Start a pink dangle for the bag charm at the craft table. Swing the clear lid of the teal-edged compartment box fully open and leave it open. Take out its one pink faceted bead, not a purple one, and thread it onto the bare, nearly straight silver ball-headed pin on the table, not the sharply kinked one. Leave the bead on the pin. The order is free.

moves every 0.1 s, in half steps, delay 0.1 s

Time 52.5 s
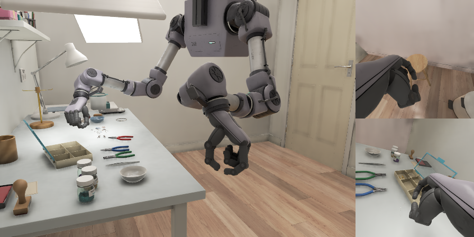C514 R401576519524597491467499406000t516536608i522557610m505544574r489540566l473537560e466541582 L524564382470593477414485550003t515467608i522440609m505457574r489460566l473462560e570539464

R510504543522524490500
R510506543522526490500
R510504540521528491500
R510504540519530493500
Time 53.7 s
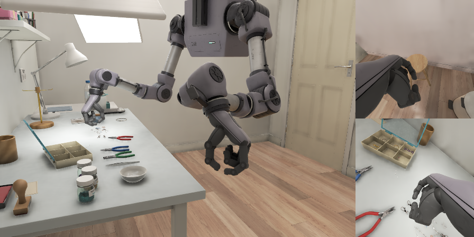C514 R407579547537593506418536455000t516536608i522557610m505544574r489540566l473537560e479547589 L524564382470593477415485550003t515467608i522440609m505457574r489460566l473462560e570539464

R505502536512532505500
R506504539512532505500
R506504539512534505500
R507504538510534506500
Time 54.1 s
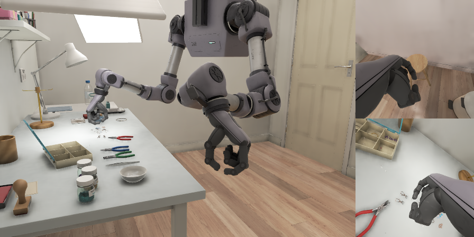C514 R409579557535594505408535484000t516536608i522557610m505544574r489540566l473537560e484549592 L524564382470593477414485550003t515467608i522440609m505457574r489460566l473462560e570539464

R505502536509532508500
R505504536508532509500
R505504536508534512500
R507504538508534512500
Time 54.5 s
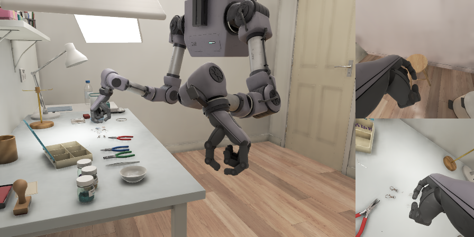C514 R410580564529596502404529507000t516536608i522557610m505544574r489540566l473537560e489550595 L524564382470593477415485550003t515467608i522440609m505457574r489460566l473462560e570539464

R507504538506532511500
R505502536505532512500
R505502536505532515500
R510504535505532515500
